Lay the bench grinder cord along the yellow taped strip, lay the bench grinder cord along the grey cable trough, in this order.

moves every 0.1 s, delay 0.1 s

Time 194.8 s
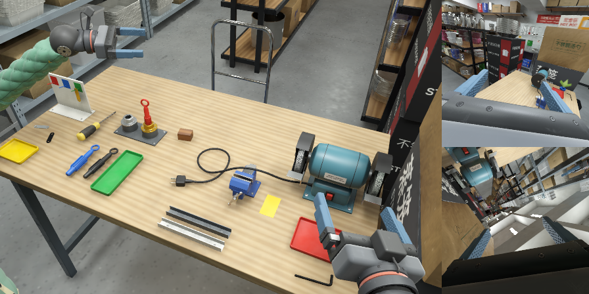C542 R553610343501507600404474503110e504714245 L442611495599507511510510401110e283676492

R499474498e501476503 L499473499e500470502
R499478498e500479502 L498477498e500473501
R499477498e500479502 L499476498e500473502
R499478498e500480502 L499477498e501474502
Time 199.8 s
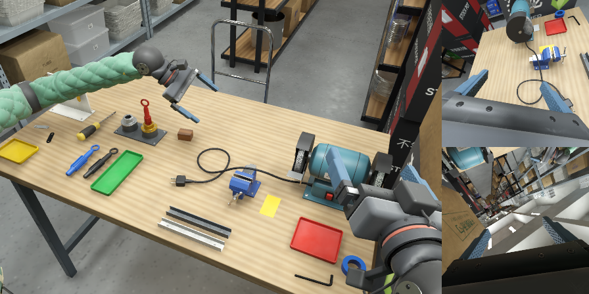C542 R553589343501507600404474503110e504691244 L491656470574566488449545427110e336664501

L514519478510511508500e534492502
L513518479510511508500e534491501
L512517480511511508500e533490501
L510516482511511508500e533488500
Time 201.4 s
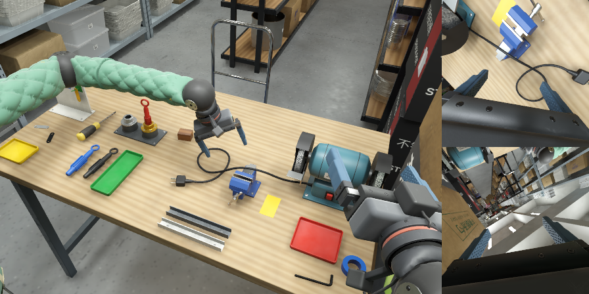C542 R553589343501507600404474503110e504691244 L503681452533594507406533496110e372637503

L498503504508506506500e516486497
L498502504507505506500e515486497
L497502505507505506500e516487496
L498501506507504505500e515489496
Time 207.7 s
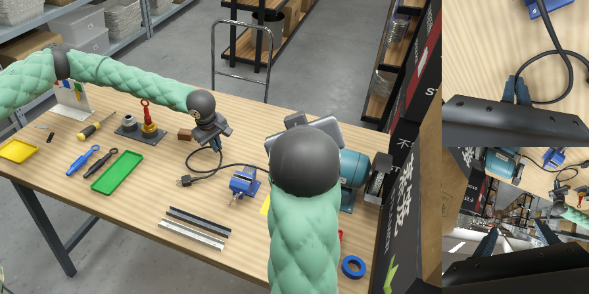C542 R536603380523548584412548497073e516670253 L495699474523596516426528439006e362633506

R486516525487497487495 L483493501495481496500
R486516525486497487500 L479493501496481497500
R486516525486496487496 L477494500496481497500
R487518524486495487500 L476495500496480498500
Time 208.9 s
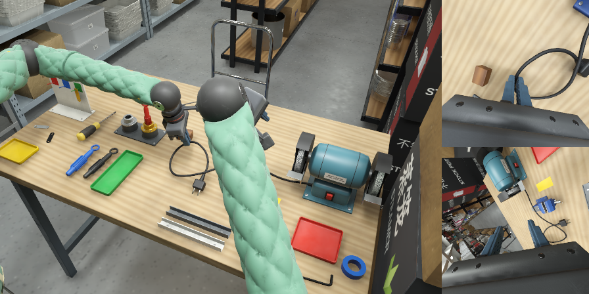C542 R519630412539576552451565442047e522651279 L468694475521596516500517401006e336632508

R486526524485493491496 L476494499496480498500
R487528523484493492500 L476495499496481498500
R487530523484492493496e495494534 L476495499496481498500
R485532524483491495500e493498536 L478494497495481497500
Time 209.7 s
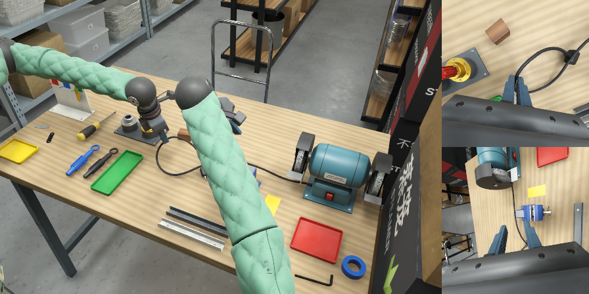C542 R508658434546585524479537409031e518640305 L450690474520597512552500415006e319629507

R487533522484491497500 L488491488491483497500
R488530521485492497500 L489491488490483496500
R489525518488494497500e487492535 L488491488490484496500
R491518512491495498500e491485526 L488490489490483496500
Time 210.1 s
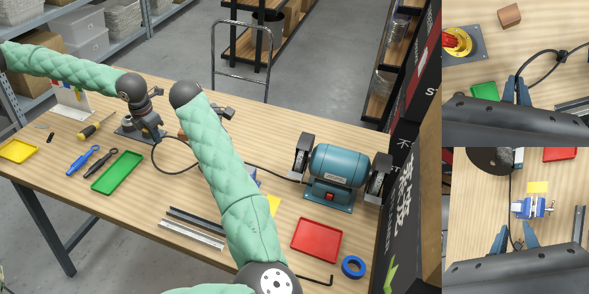C542 R503671443549587510492516402031e514637319 L446687469523597504571486431006e312628506

R494510507494497499500e494485517 L488490488491483497500
R498503502e496493510 L489490488491484497500
L490491489491484497500
L491492491492487497500
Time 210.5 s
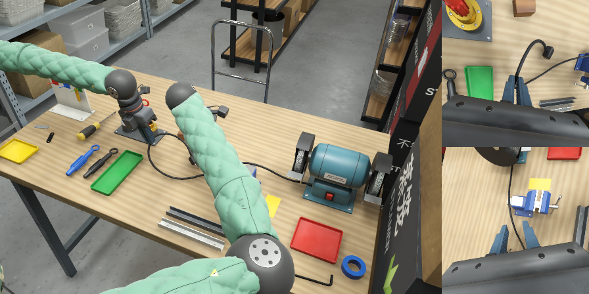C542 R501676446550586505495509400031e513632323 L441684465528596498584474452006e305626505

L493494493494490498500
L496496495496494499500
R499499499 L498497497498496499500
L499498498
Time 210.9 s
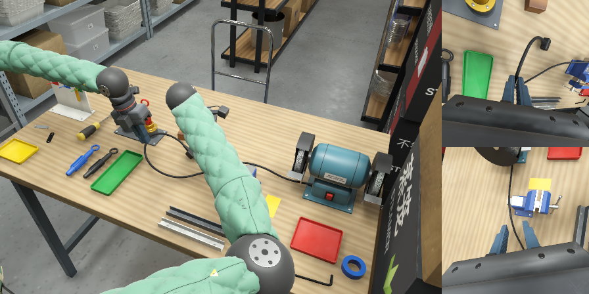C542 R501676446550586505495509400031e513632323 L439682463531595494589469466006e302625504

L499498498
hold
hold
hold
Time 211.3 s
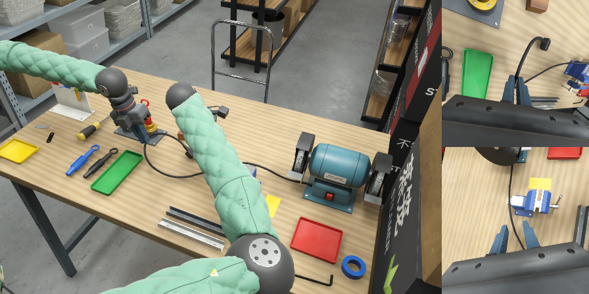C542 R501676446550586505495509400031e513632323 L439682463531595494589469467006e301625504

hold
R499497498
L500498498
R499497497
R499498498500499500500
hold
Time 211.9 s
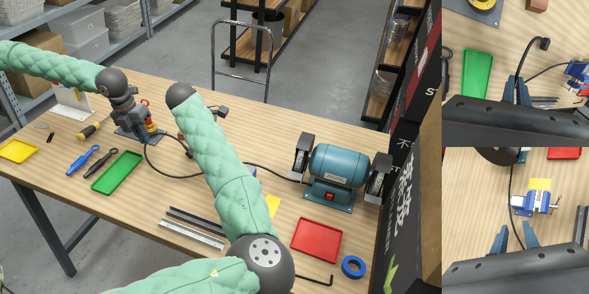C542 R501675446550586505495509400031e513632322 L439682463531595494589469467006e302625504

hold
R501503501499502498496
R504508503499504495493
R507517508498507491500e488500524
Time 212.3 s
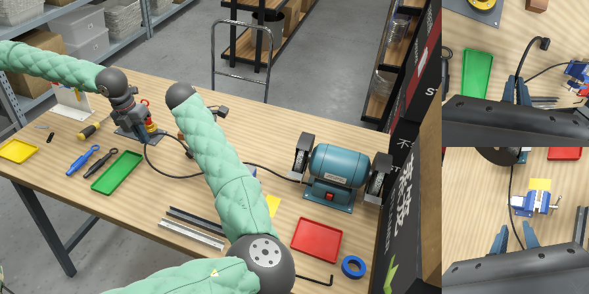C542 R501677447552586504495508400024e512632324 L439682463531595494589469467006e301625504

R510524511497510488500e484491532
R512528512496510488500e481493536
R514526509497509489500e482502531
R515523504499506493500
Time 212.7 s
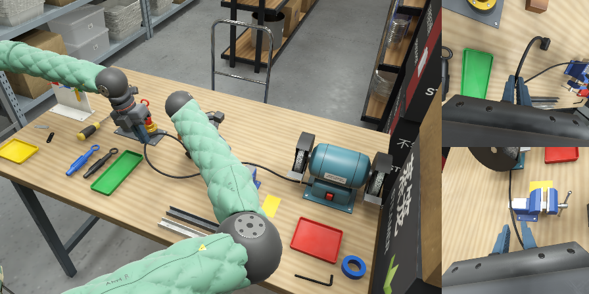C542 R506687451564577493483505402024e506629335 L439682463531595494589469467006e302625504

R516520499500503496500
R515515496
R512512496
R508508497 L499498498
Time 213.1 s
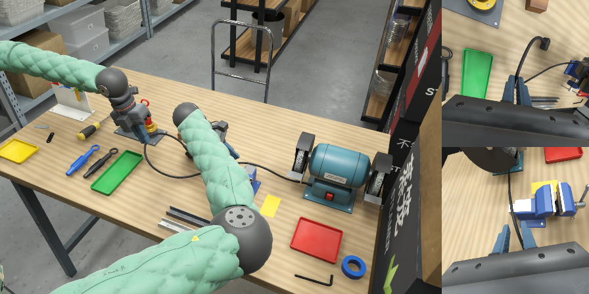C542 R512695452568573490479506402024e506632336 L439682462531595494589469467006e302625504

R504504498
R500501499
hold
hold
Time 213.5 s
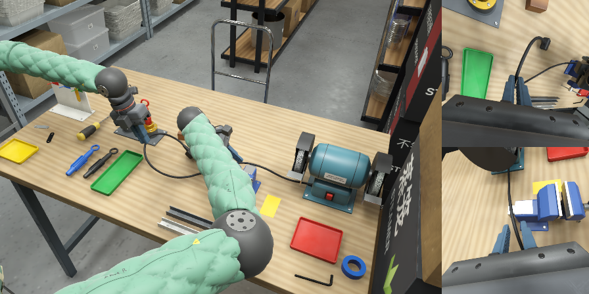C542 R514698452568573490479506402024e506633336 L439682462531595494589469467006e301625504

hold
R500498499500500500476
L499498499
hold
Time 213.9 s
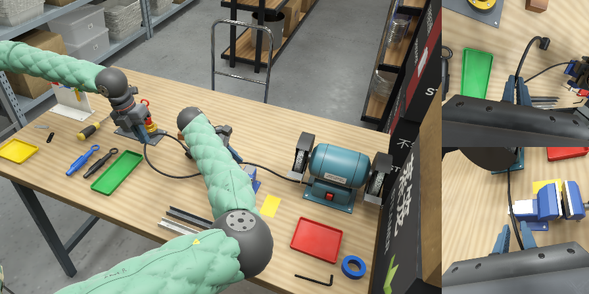C542 R514698452568573490479506402024e506633336 L439682462531595494589469467006e302625504

hold
R499498498
hold
hold
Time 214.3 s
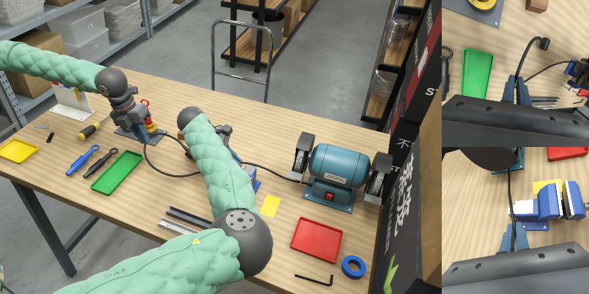C542 R514698452568573490479506402006e506633336 L439682462531595494589469467006e301625504

hold
R500495496500499501500 L500498497502499501500
R502491494501497502500 L500498496504498502500
R504485490503494504500 L500499494507496504500
R505480485504492506500 L500499492510494505500
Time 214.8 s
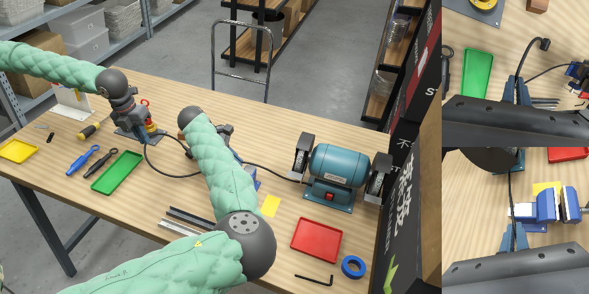C542 R515695450566575494483506402006e508631331 L439682462529596500591473468006e305626505

R507476481504489508500 L501498488511492505500
R508475478504488510500 L501497486510491504500
R508479475504487512500 L501498484507491503500e528505505
R508483473504487513500 L501498482503491501500
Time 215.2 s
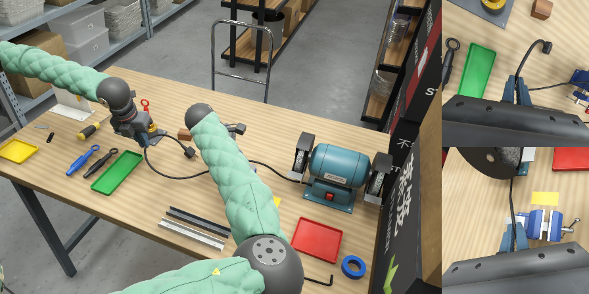C542 R518686441555583508499511401006e517627314 L439682457522596515595482476006e316628507

R508487471504487514500 L502498480500491500500
R508490469503487515500e512512455 L504498478498491499500
R508495468501487515500 L506498477497491498500
R508499467500487515500 L507499476497492498500
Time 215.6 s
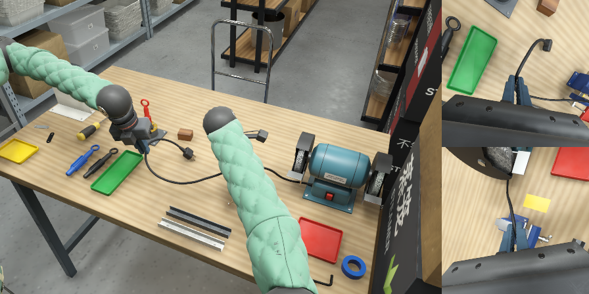C542 R521683430535592520514516402006e523629294 L441682448521596516597480489006e324630508

R508502466498487516500 L509499474496492498500
R507506465497487516500 L510499473496492498500
R506508467496488516500 L511498473497492498500
R505511469495489515500 L511498474497493498500e529507500
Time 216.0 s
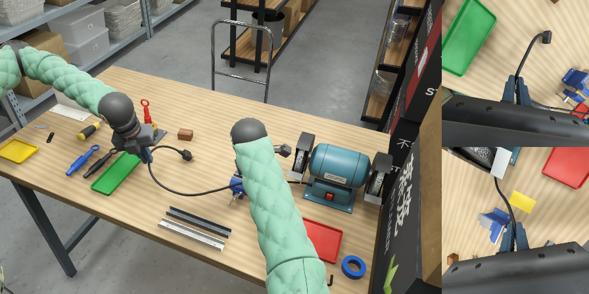C542 R525685416510597520528517405006e525633278 L446682438522597514597477501006e335634508

R503514474493489515500 L510497476497495498500
R501518477491489515500 L509497478498496498500
R499519481490490515500 L508497480498496499500
R498521483490490514500 L508497480498497499500
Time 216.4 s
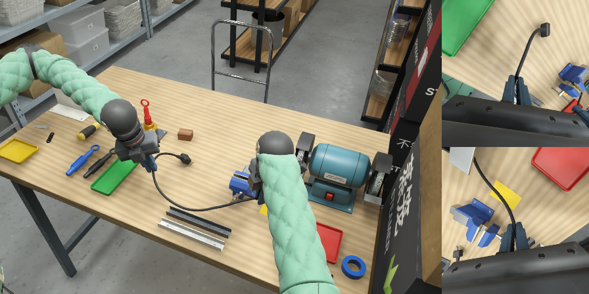C542 R526692407487599508539513409006e525638276 L450682429524596512596475509006e345636508

R498521486490491515500 L508498482498497499500
R499520488490493515500 L507499483
R498520490489495516500 L505501485499498499500
R497519492490496516500 L504503487
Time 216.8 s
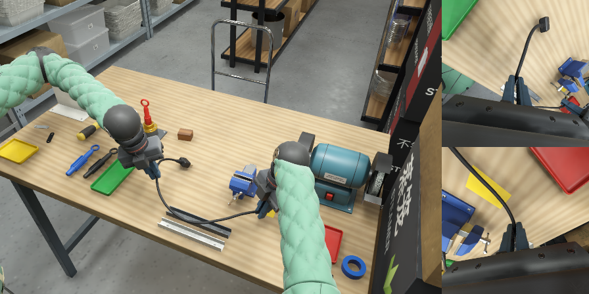C542 R526701402466594492546509412006e523644281 L453682423524596510596474513006e353638507

R498515495492497514500 L503504491499499500500
R499512496494498511500 L502503493
R498508497497498506500 L500502495500499500500e505502499
R498504498500498501500 L500501496e504500500
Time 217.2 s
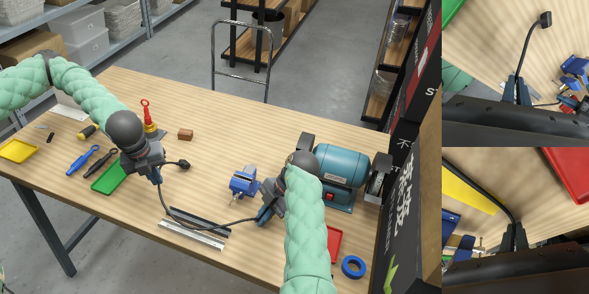C542 R525707401452586482548509413006e521648287 L454684420524597510596475514006e356640506

R498501499503497495500 L500500497
R499501499506496490500 L500501498
R499500499509495487500 L499501499
R499500499510494485500 L499501498
